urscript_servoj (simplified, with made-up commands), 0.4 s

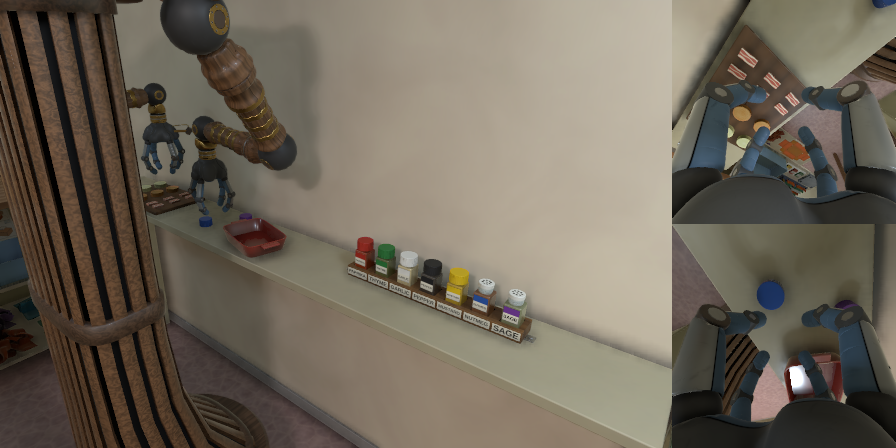R joints -12 42 -75 83 40 -95 154, 428 280 949, 0 0 -100, 39 -92 0, 75, tips 0 -47 178, 47 0 179, 0 47 179, -47 0 178. L joints -74 -56 82 112 56 -96 97, 440 595 1033, 1 0 -100, 0 -100 0, 75, tips 0 47 179, 47 0 179, 0 -47 179, -47 0 179. Torso joints 575. Base. Camera -478 -1058 1531, 71 59 -39, 64 -77 1
right: servoj([-0.2143, 0.7368, -1.3089, 1.4571, 0.7046, -1.6584, 2.6831])
right: rq_move(158)
right: set_thumb([0.000, -0.047, 0.178])
right: set_index([0.047, 0.000, 0.179])
right: set_middle([0.000, 0.047, 0.179])
right: set_ring([-0.047, 0.000, 0.178])
left: servoj([-1.2973, -0.9754, 1.4383, 1.9588, 0.9700, -1.6738, 1.6898])
left: rq_move(157)
left: set_thumb([0.000, 0.047, 0.179])
left: set_index([0.047, 0.000, 0.179])
left: set_middle([0.000, -0.047, 0.179])
left: set_ring([-0.047, 0.000, 0.179])
set_torso([0.575])
set_base([0.000, 0.000, 0.0000])

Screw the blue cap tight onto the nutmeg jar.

right: servoj([-0.2090, 0.7346, -1.3104, 1.4626, 0.7034, -1.6589, 2.6825])
right: set_middle([0.000, 0.047, 0.178])
left: servoj([-1.2977, -0.9754, 1.4374, 1.9632, 0.9681, -1.6762, 1.6943])
set_base([0.000, 0.047, -0.0004])
